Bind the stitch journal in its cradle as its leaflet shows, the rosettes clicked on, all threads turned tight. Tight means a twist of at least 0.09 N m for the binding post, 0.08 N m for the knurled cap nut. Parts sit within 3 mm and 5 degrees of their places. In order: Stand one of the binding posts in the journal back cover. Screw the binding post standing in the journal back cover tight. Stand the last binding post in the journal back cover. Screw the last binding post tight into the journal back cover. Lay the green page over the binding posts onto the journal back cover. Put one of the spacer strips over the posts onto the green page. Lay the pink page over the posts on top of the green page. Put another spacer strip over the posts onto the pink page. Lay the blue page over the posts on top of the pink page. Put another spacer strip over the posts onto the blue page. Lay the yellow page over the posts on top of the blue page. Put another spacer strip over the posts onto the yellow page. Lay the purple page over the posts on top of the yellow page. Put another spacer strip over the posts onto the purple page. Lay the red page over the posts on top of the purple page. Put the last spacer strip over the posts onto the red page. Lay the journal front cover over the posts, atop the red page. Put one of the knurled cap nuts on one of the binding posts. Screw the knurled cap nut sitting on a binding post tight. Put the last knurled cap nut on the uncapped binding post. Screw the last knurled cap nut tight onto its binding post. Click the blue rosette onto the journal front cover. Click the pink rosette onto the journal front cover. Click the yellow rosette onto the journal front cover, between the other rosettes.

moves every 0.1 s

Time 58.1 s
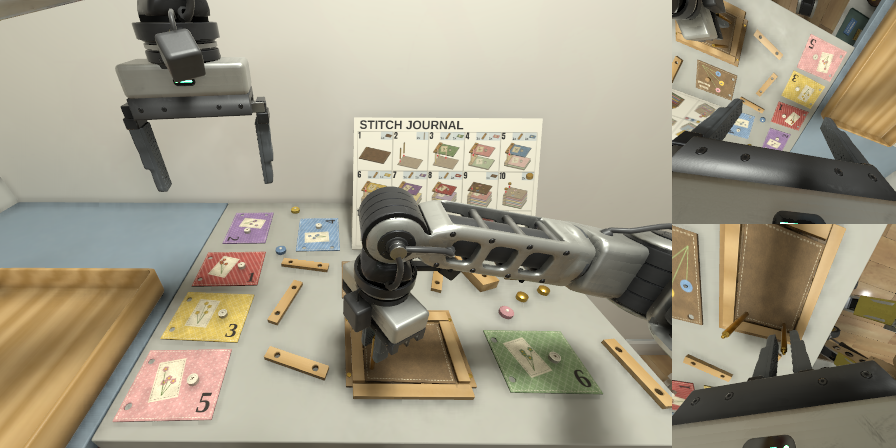C536 R513600311500600500553500415018e584558307 L463544331500600500402500482110e412507282 E490536

R500502501500460500500
R500502500500450500500
R500501500500445500500
R500501500500445500500
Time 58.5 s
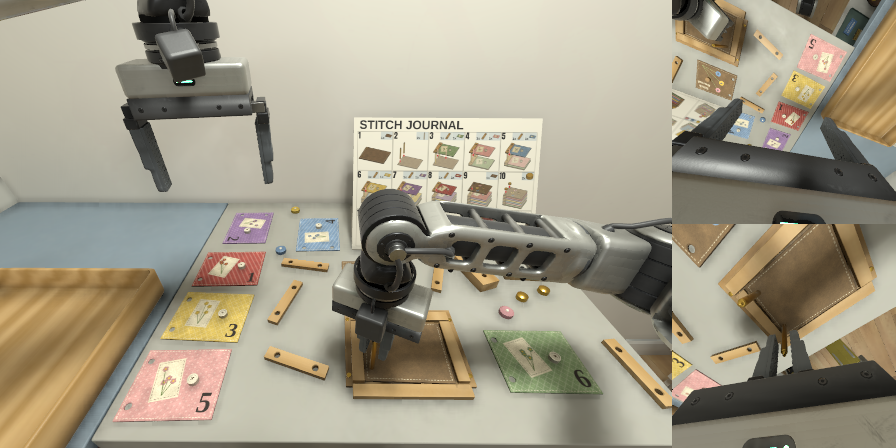C536 R513601311500600500595500469018e584556307 L463544331500600500402500482110e412507282 E490536

R500502500500445500500e501490502
R500502500500445500500
R500502500500445500500
R500502500500444500500
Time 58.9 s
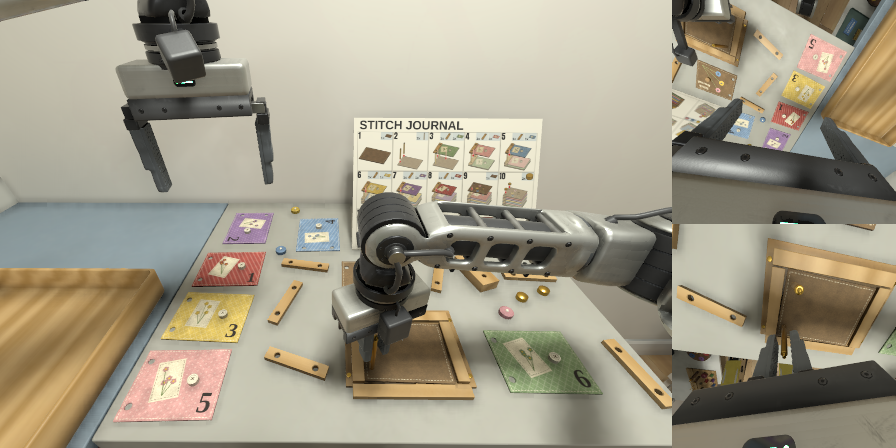C536 R513602311500600500588500548018e584553308 L463544331500600500402500482110e412507283 E490536

R500502500500444500500
R500502500500445500500
R500501500500445500500
R500501500500445500500
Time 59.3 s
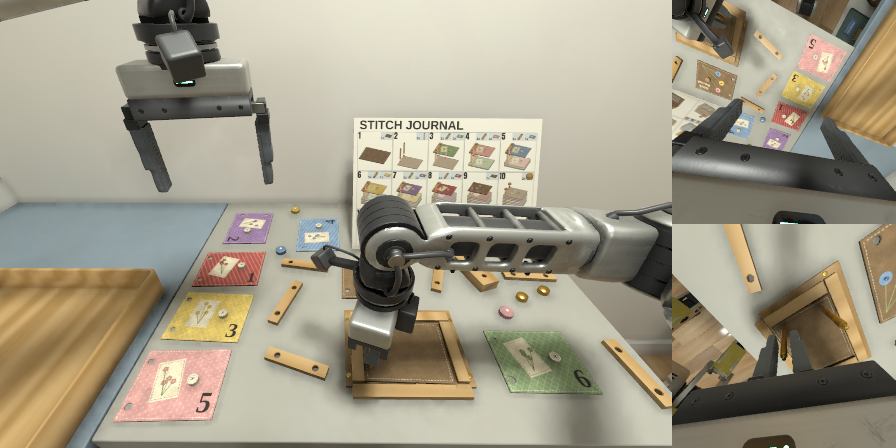C536 R513602311500600500523500597018e584551308 L463544331500600500402500482110e412507282 E490536

R500502500500445500500
R500502500500445500500
R500502500500444500500
R500502500499444500500
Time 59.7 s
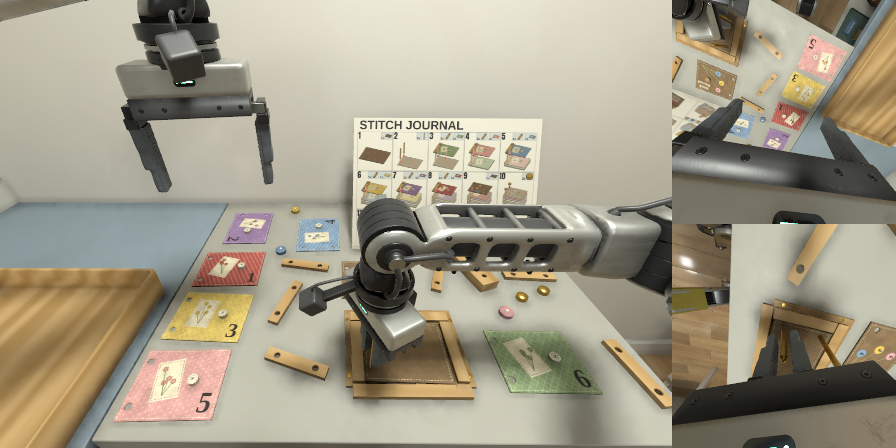C536 R513603311500600501444500583018e585550308 L463544331500600500402500482110e412507282 E490536

R500502500499445500500
R500502500500445500500
R500502500500445500500e501494501
R500501500500445500500
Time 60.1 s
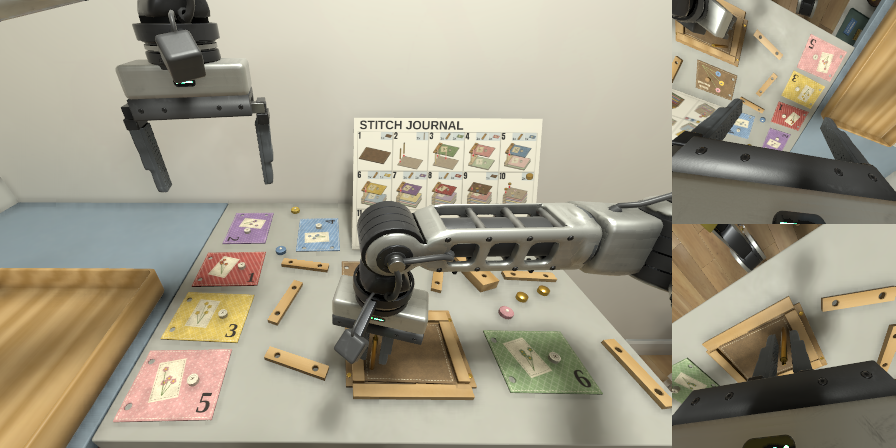C536 R513604311500600500401500515018e585548309 L463544331500600500402500482110e412507282 E490536

R500501500500445500500
R500502500500445500500
R500502500500445500500
R500502501500446500500
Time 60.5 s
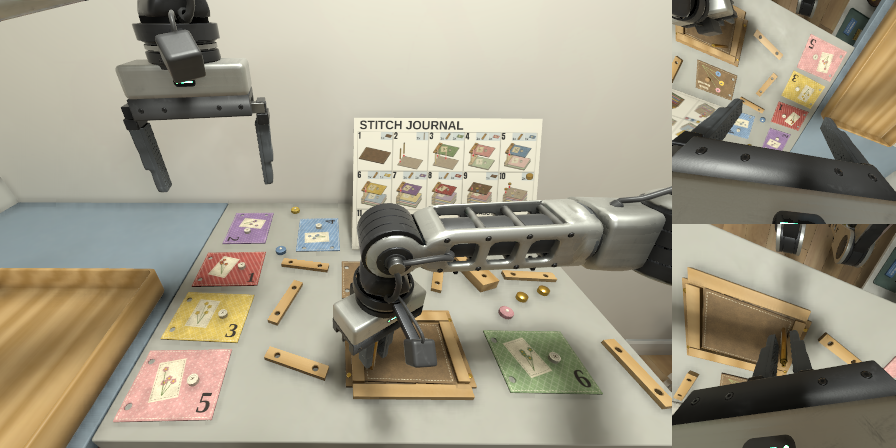C536 R513605311500600500422500437018e585546309 L463544331500600500402500482110e412507282 E490536

R500501500500455500500
R500501500500466500482
R500501500500481500500
hold
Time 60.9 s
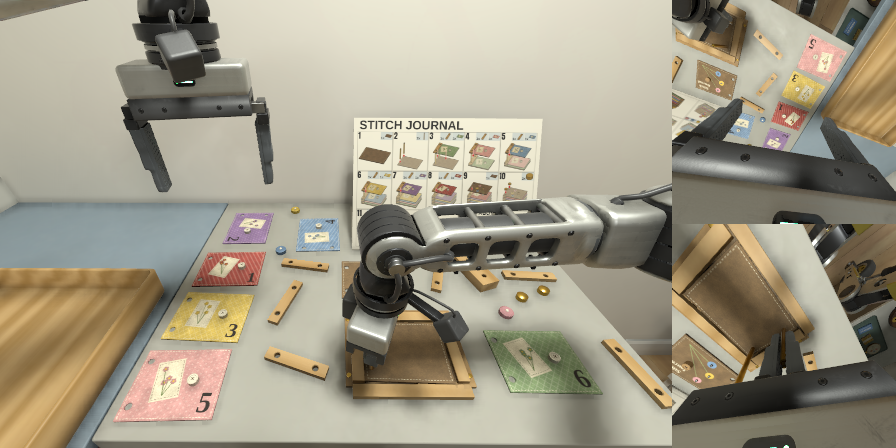C536 R513605311500600500463500407007e585546309 L463544331500600500402500482110e412507283 E490536

hold
R500501500500502500500
R500501500500513500500
R500501500500526500500e501499500
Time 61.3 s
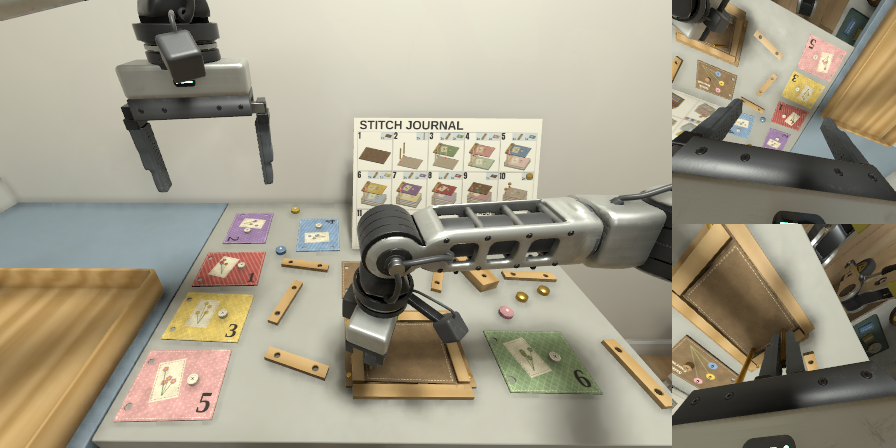C536 R513605311500600500456500410007e585546309 L463544331500600500402500482110e412507283 E490536

R500501500500540500500
R500501500500550500500
R500501500500554500500
R500501500500555500500
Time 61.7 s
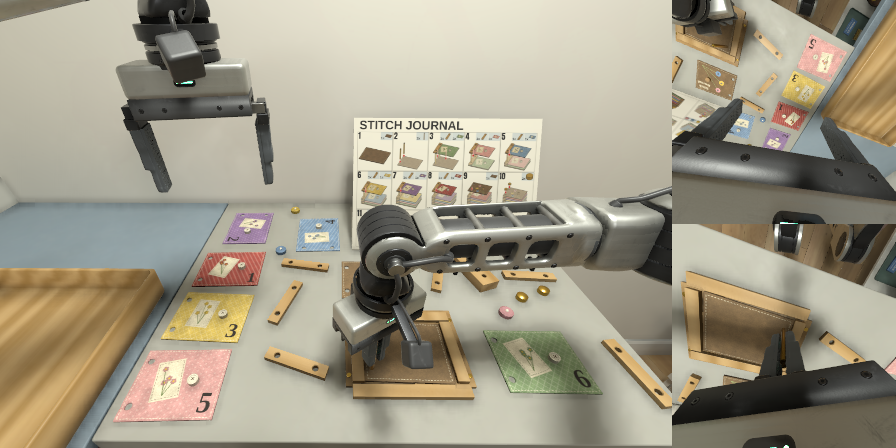C536 R513605311500600500409500458007e585547309 L463544331500600500402500482110e412507283 E490536

R500501500500556500500
R500501500500556500500
R500501500500555500500
R500501500500555500500
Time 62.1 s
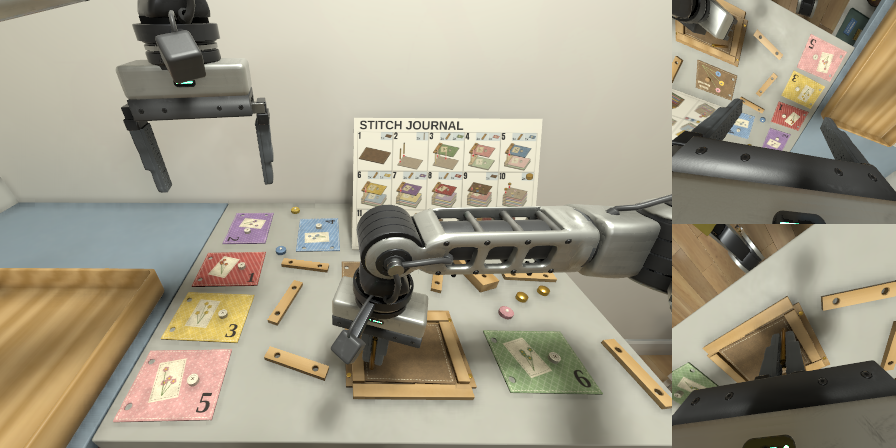C536 R513605311500600500408500539007e585549309 L463544331500600500402500482110e412507283 E490536

R500500500500556500500e501504499
R500500500500556500500
R500501500500555500500
R500500500500555500500
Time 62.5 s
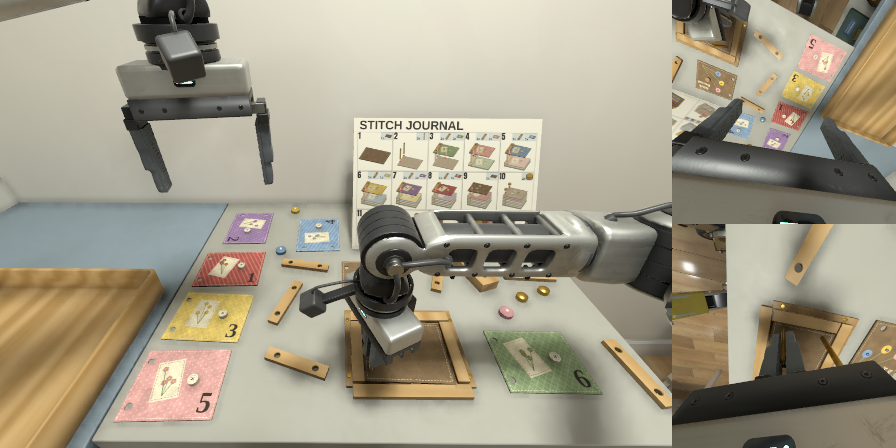C536 R513605311500600500466500594007e585552308 L463544331500600500402500482110e412507282 E490536

R500500500500555500500
R500500500500555500500
R500500500500555500500
R500500500501556500500e500504499
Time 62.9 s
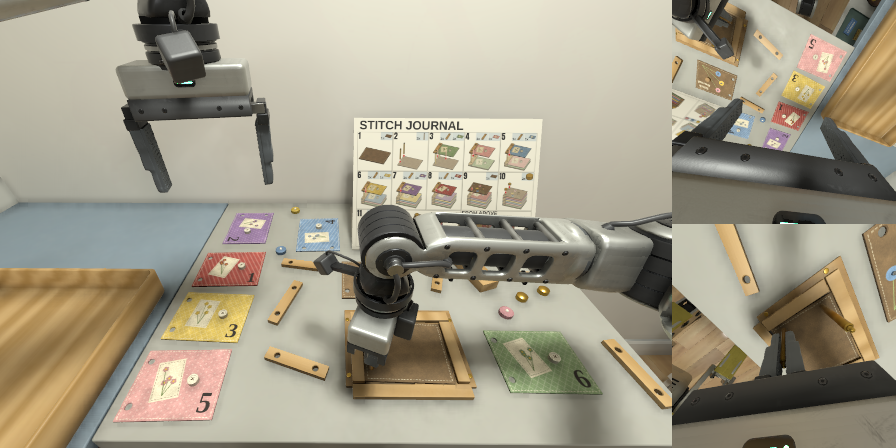C536 R513605311500600500546500589007e585555307 L463544331500600500402500482110e412508282 E490536

R500500500501556500500
R500500501500555500500
R500500501500555500500
R500500501500555500500
